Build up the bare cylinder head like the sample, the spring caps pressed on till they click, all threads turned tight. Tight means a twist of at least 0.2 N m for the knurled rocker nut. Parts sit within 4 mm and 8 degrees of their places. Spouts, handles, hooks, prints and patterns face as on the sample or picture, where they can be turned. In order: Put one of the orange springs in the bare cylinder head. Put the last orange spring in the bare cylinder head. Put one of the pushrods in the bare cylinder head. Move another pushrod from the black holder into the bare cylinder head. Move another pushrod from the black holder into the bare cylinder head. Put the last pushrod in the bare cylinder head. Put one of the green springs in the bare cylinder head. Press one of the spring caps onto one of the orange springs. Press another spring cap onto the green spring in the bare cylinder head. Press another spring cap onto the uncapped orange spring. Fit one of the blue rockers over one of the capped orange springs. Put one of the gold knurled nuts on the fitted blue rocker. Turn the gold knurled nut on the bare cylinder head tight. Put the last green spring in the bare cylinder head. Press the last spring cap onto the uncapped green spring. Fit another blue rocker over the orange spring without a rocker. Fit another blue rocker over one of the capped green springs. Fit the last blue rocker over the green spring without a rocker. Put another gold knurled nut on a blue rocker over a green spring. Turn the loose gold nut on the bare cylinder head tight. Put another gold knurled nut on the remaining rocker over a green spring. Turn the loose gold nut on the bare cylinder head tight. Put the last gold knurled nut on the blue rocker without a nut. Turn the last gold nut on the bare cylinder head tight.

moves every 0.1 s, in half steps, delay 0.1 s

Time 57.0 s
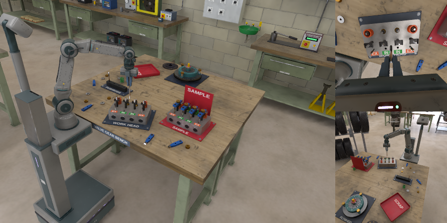C533 R450708632500600500599500484007e365639613

R511566471
R504552489
R502536498
R500518500
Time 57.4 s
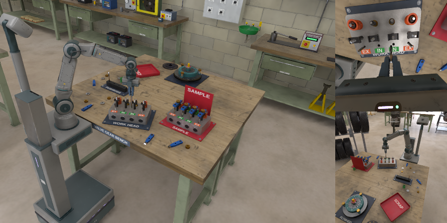C533 R453721624500600500599500484007e369640613

hold
hold
hold
R508508499
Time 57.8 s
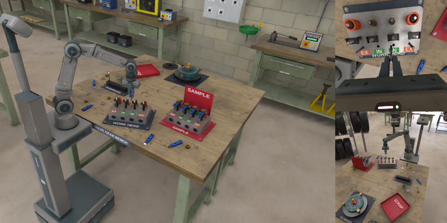C533 R453724624501600500599499484007e369640614

R513516495e517508515
R513518495
R510518498
R504516497
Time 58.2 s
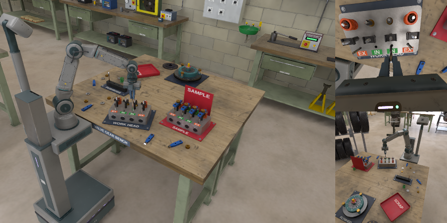C533 R455726624500600500599500484007e372642616

R500514500
R500508500
R500502500
R500500500
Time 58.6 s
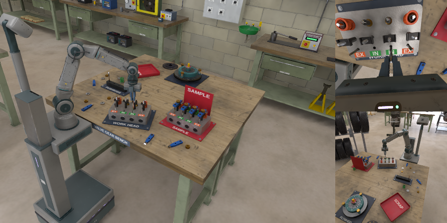C533 R456729624501600500599499484007e373642616

hold
R500502500
R500512500
R500524500
R500534500
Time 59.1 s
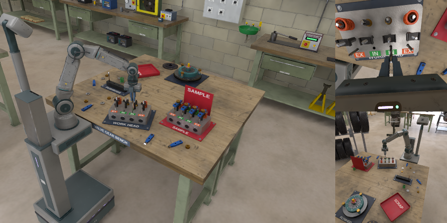C533 R456731623500600500599500484007e374642617

R498540500
R500542500
R500542500
R500534500
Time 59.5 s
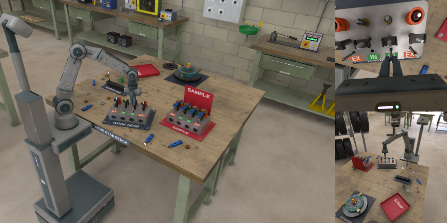C533 R456739624501600500599499484007e376644618

R500524500
R498516500
R500512500
R500506500
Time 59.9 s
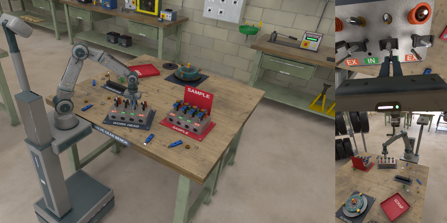C533 R456745624501600500599499484007e379645619

hold
hold
R502500500
hold
R500500500
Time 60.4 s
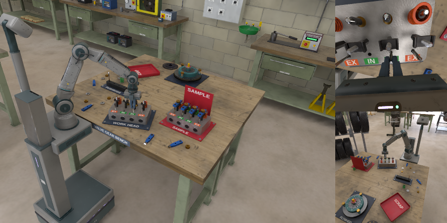C533 R456745624501600500599499484007e379645619

hold
R500500500500500500514
hold
hold
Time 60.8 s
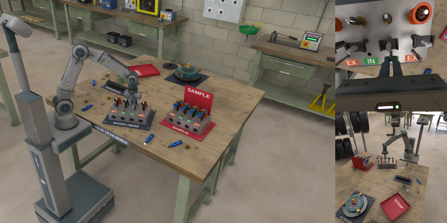C533 R456745623501600500599499484019e379645619

hold
hold
R500488500
R498470500
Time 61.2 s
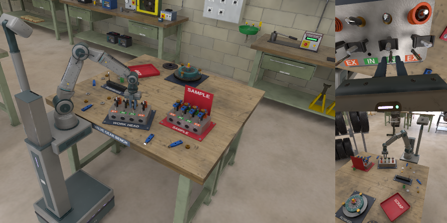C533 R456745623501600500599499484021e379645619

R495454505
R492446512
R484446534
R471452560500500502503
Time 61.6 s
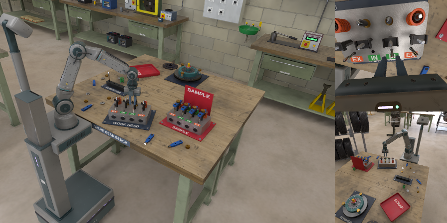C533 R455736625501600500599499484021e374643617

R459462583
R452470592
R449478597
R449484599500500500500
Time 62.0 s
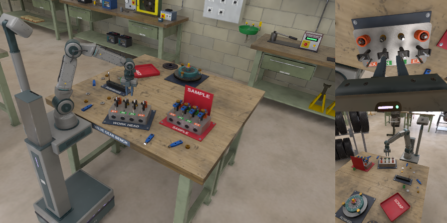C533 R447727641500600500599500484024e367640618

R449490599
R449492599
R449494599500500500500
R449498599
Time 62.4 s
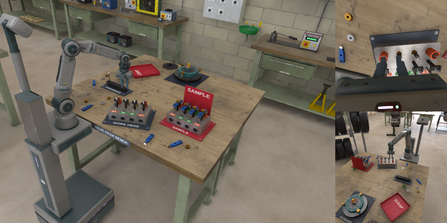C533 R435725663500600500599500484024e363640621

R449500599
R449500599
R449502597
R447504599
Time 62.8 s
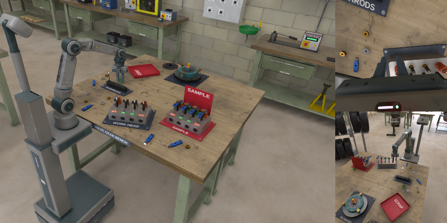C533 R424724685500600500599500484024e362641627

R449506599
R449506599
R449508599
R449510599
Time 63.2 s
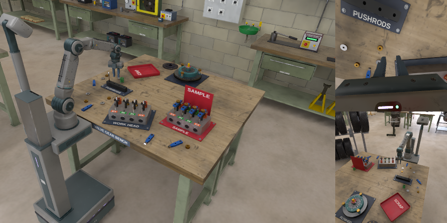C533 R412725706500600500599500484024e362645638

R449510599
R449512597
R449516597
R449518599
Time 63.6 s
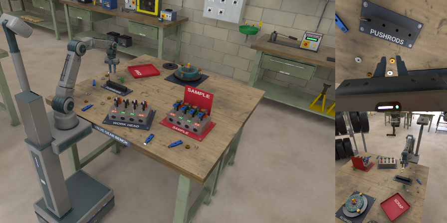C533 R401727728500600500599500484024e362652651

R452520592
R458524581
R468524559
R482522536
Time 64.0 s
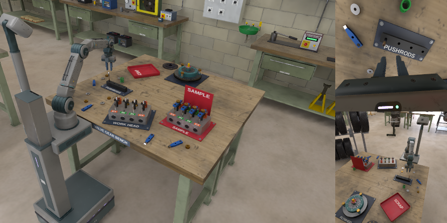C533 R390732748499600500599500484024e361663666

R493514516
R499506504
hold
R500500500500500498500
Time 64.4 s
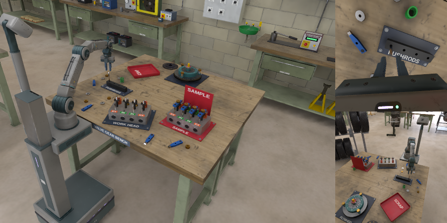C533 R388735753499600500599501484024e361667670

hold
hold
R500508500
R500518500
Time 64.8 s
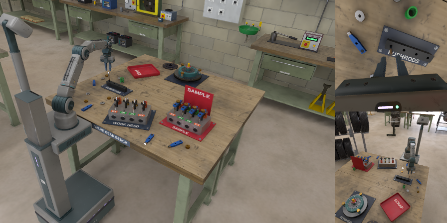C533 R388735753500600500599500484024e360667670

R500530498
R500540498
R500536500e493506507
R500526500
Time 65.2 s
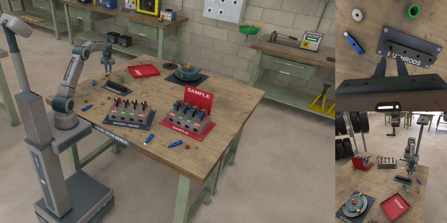C533 R388741753500600500599500484024e360668671

R498512500
hold
hold
R502500500500500500476
